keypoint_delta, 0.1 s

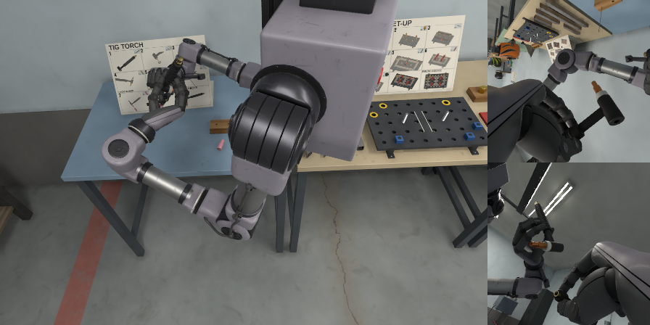R -295 605 753, -18 31 -93, -16 -95 -28, 1, tips 14 34 124, 21 55 126, 5 45 63, -12 43 56, -28 40 51. L -225 480 663, 6 -54 84, -85 -47 -24, 14, tips 16 -31 124, 22 -60 126, 5 -60 125, -12 -59 122, -30 -55 109. Base. Camera 1803, -6 78 63, 100 7 0

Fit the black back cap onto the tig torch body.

R490460472484471493493478497t505520493i498480491m500500500r500500500l500500500 L500500500512506504487493497t505463482i498524489m500512494r499503499l500500500 B500500500
